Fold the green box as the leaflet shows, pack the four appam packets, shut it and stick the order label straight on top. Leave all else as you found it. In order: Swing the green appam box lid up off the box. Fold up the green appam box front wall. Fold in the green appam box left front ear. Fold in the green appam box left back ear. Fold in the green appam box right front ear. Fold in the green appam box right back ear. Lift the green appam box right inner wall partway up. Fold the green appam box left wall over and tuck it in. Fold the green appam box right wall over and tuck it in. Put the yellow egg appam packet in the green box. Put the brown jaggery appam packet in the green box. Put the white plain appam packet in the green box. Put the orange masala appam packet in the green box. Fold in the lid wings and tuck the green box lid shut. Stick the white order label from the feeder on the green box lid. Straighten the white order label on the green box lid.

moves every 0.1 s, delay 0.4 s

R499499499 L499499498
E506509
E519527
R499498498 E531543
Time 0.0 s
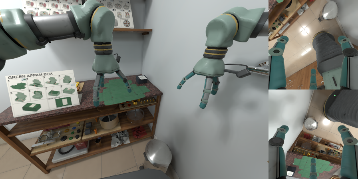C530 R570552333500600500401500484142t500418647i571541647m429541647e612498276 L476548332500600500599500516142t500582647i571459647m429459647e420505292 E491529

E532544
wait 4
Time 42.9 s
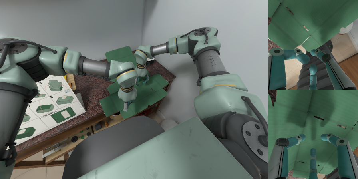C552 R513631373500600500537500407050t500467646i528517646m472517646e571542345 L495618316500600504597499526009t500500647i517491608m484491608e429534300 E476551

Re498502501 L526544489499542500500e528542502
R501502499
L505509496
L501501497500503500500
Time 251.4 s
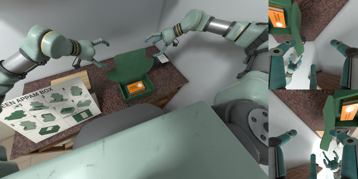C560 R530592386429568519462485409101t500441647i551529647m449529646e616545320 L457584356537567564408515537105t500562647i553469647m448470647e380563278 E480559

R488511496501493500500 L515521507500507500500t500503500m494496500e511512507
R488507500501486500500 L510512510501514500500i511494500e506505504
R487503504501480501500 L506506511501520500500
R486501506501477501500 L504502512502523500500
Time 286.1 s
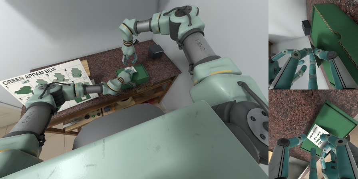C560 R491624388498600506533507406046t500469647i527515647m473515647e548542347 L496635370546534582516587454000t500508647i506497646m495494646e411587292 E480559

R500498498 L499498499
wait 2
R499509500 L500498498500499500500
R498520501 L501498498
R498531502 L503499497500498500500
R498534502 L503499497
R499533502 L503500497
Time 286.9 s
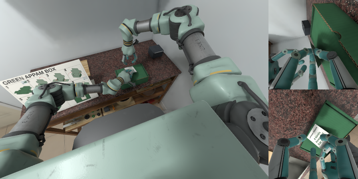C560 R491624388498600507534507406046t500469647i527515647m473515647e548542347 L496635370546534582516587454000t500508647i506497646m495494646e411587292 E480559

R499530500 L502500498499499499500
R500524499 L501500497498500499500
R500519498 L500501498498500499500
R500516498 L500500498
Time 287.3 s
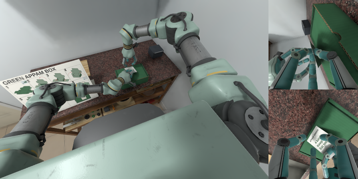C560 R490631389498600506533507406046t500469647i527515647m473515647e546548347 L497635370545534582517587454000t500508647i506497646m495494646e412588292 E480559

R500514498 L499500498499500500500
hold
Rm498500500 Li493504496
Ri500501501m498500501 Lt500493496i492505495m508506495
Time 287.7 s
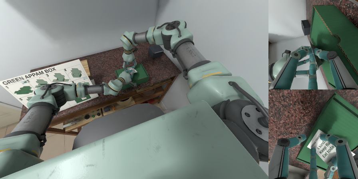C560 R490640390498600506534507406046t500469647i527515647m473515647e544554347 L497635369545535582518587453000t500508647i506497646m494494646e412588292 E480559

R501511499 Lt500492495i491505494m509507494
L500499500t500494497i494504496m506505496
Rm498500502
Ri500501502m497500502
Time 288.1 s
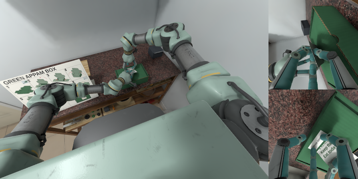C559 R490641391498600506533507406046t500469647i527515646m474515646e543555348 L497636370545536582518586452000t500508647i506496646m494495646e412588293 E480559

hold
Ri500502502 L500499501
Rm497500503 L501500501
hold
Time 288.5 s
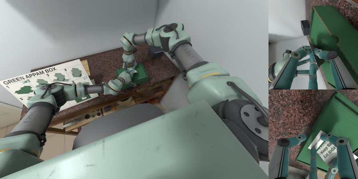C559 R490641391498600506533506406046t500469647i527515646m474516645e542555348 L497636370545536582518586452000t500508646i506497646m494495646e412588294 E480559

Rm496500503
Ri500502502 Li493504496m507506496
Lt500493496i492505495m508506494
Rm495500503 Lt500492496i491505495m509507494
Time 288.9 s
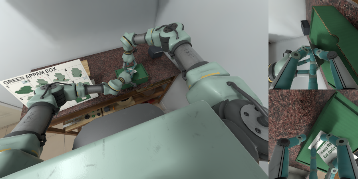C559 R490641391498600506533506406046t500469647i527515646m474516646e542555348 L497636370545536582518586452000t500508646i506497646m494495646e412588294 E480559

Rm494500503 Li490506494
Lt500496498i495503497m505504497
Ri499502502 Lt500501500i501500500m500500501
Rm493500502 Lt500502500i502499500m499499500
